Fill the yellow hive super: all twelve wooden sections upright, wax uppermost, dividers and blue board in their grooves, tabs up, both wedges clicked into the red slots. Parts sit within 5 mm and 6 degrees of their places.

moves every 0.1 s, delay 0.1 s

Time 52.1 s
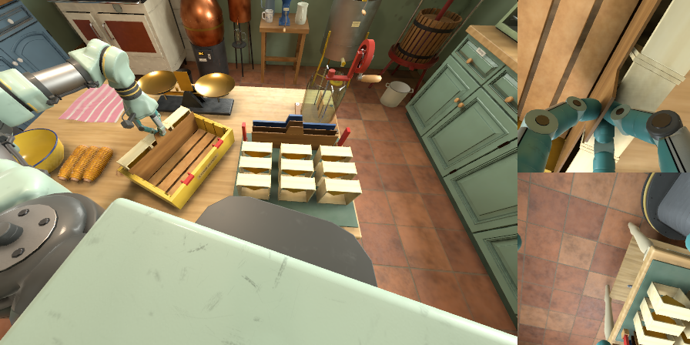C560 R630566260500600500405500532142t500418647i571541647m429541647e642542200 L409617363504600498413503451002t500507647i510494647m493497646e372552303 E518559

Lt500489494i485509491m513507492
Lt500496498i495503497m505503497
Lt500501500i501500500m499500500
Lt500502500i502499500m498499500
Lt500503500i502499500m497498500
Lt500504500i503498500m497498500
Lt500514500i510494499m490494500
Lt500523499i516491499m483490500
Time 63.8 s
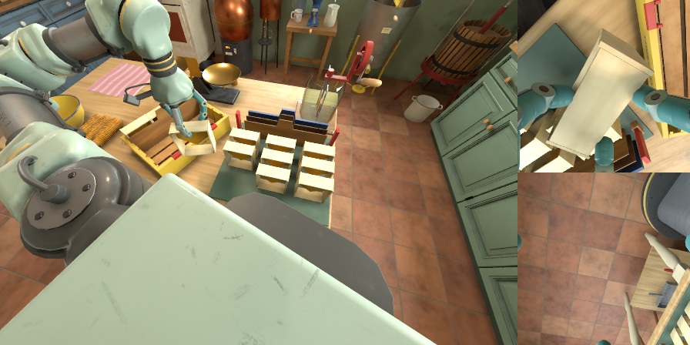C560 R633566228500600500416500554142t500418647i571541647m429541647e630542167 L442588347501600499405501531056t500536646i532481647m469483646e382546319 E532559

L428499530500473501500i496503499m503499499
L428499529500473501500e480504467
L428499529501474501500e485503473
L428499529501473501500t500498500m502501500e489504479
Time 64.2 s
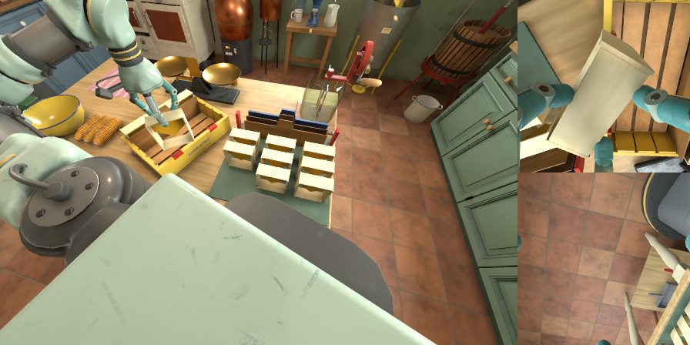C560 R633566228500600500416500554142t500418647i571541647m429541647e630542167 L423588355501600499400501507056t500536646i532482647m469482646e375547308 E532559

L428499530501474501500
L429499530500473501500
L431499528500475501500
L441499524500478501500
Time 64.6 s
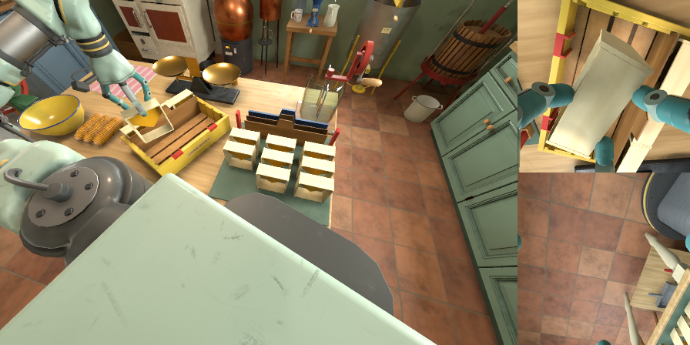C560 R633566228500600500416500554142t500418647i571541647m429541647e630542167 L402588365501600499402501479056t500535646i532482647m469483646e373547304 E532559

L454499518501483501500
L472500511501489501500
L486501506
hold
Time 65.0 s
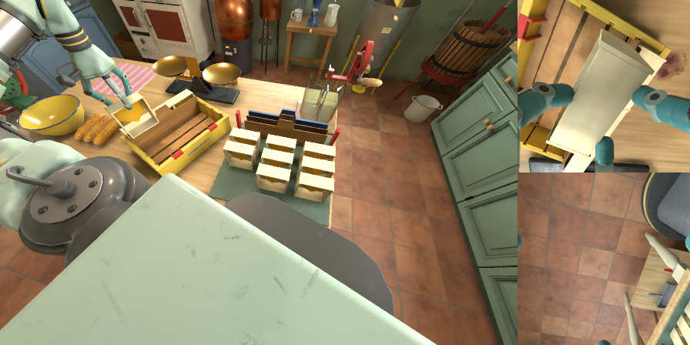C560 R633566228500600500416500554142t500418647i571541647m429541647e630542167 L390588370500600500407500464056t500535646i532482647m469483646e373547304 E532559

hold
hold
hold
L498506499
L497514498501501501500
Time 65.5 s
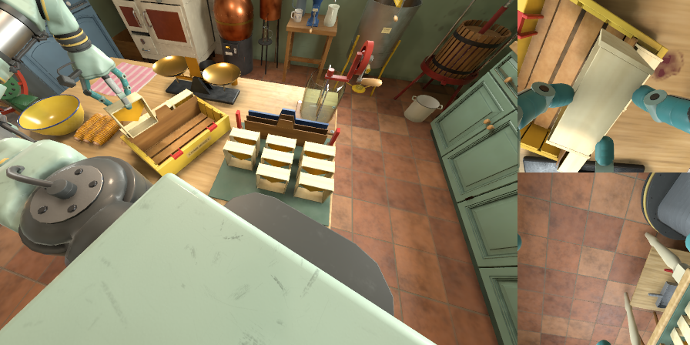C560 R633566228500600500416500554142t500418647i571541647m429541647e630542167 L390589370500600500407500464056t500535646i532482647m469483646e373547304 E532559

L497528498
L499540498e498512493
L501549498502500501500
L503553496503500502500
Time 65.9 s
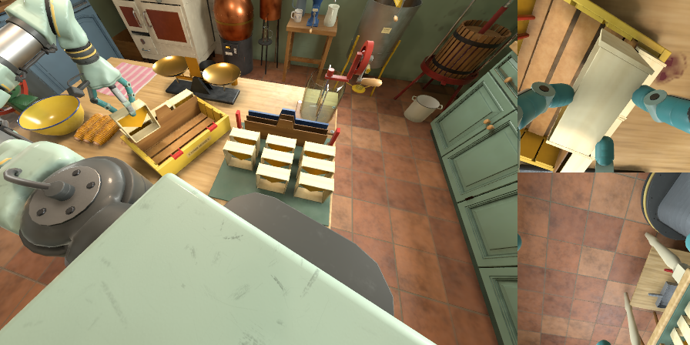C560 R633566228500600500416500554142t500418647i571541647m429541647e630542167 L390599370499600500406499465056t500535646i532482647m469483646e373549302 E532559

L504550495504500504500
L504544494504500504500m503499499
L501534495504500504500
L498525497503500503500
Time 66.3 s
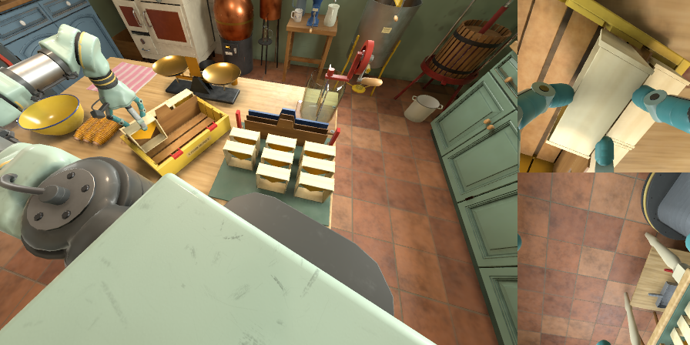C560 R633565228500600500416500554142t500418647i571541647m429541647e630541167 L391614369495600504406496465056t500535646i532482647m470483646e372552300 E532559

L496516498
L497510499
L498506499
L499503499
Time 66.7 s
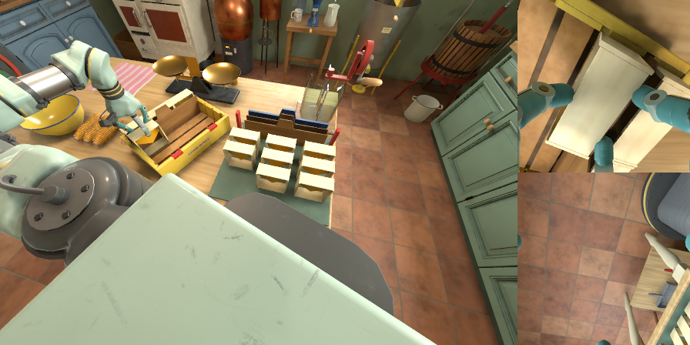C560 R633565228500600500416500554142t500418647i571541647m429541647e630541167 L390618369493600506407495465056t500535646i532482647m470483646e371552299 E532559

hold
L500500499
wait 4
Lt500499500i498501500m501500500
Lt500501500i500500501m500500501
Lt500502500i501499500m499499500
Lt500503500i502499500m498498500
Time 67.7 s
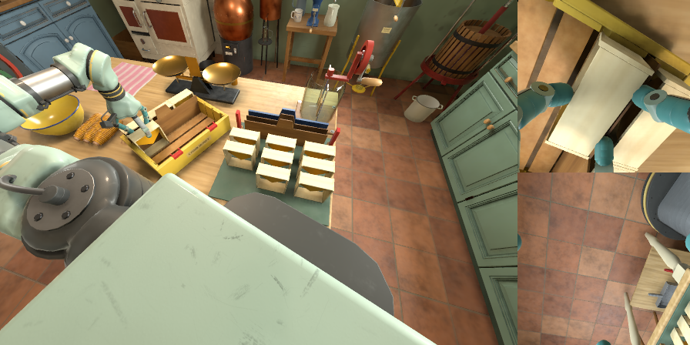C560 R633565228500600500416500554142t500418647i571541647m429541647e630541167 L389619369493600506407495465058t500537646i534481647m469482646e371552299 E532559

Lt500504500i503498499m496498499
Lt500507500i506497500m493496500
Lt500506500i504497499
Li503498500
Lt500502500
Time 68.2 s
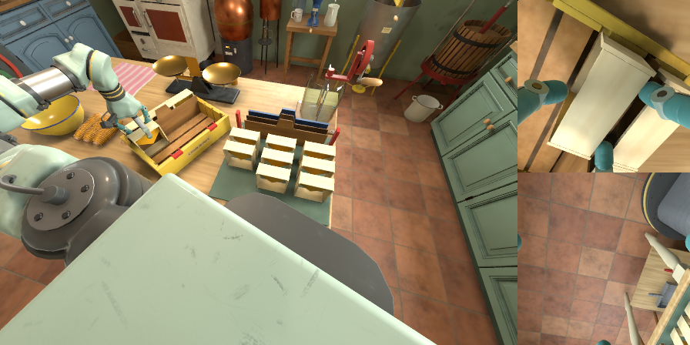C560 R633565228500600500416500554142t500418647i571541647m429541647e630541167 L390619369493600506407495465071t500543646i538478647m463479646e371552299 E532559

Lm499499500
L500498499
L499498499
L499497499
L499495500
L498494500
L498492501
